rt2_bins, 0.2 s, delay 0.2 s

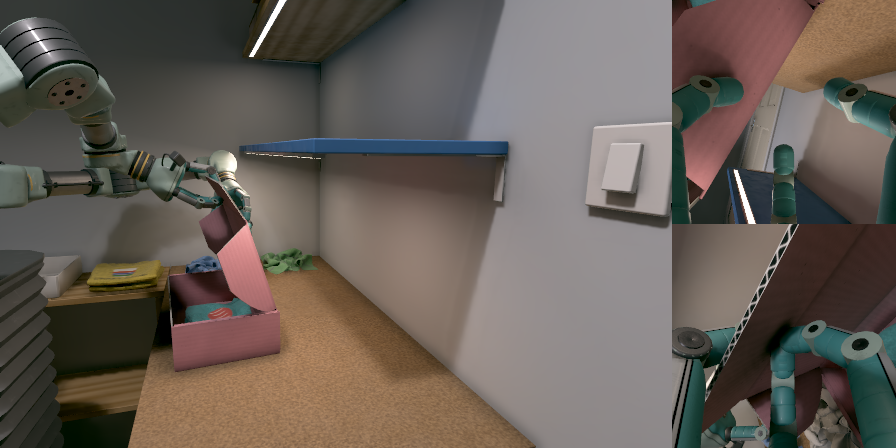R 547 163 279, 89 14 -44, -43 -7 -90, 3, tips 0 -16 144, 5 2 140, -6 3 140. L 588 306 191, 19 -75 -63, 55 61 -57, 65, tips 0 40 146, 35 -21 146, -35 -21 147. Base. Camera 584 -784 385, 23 96 -17, 97 -23 1

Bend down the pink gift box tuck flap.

0 132 129 129 128 124 128 252 128 128 128 128 128 128 128 128 128 129 129 128 128 128 128 139 128 128 128 128 128 128 128 128 128 128 128 128
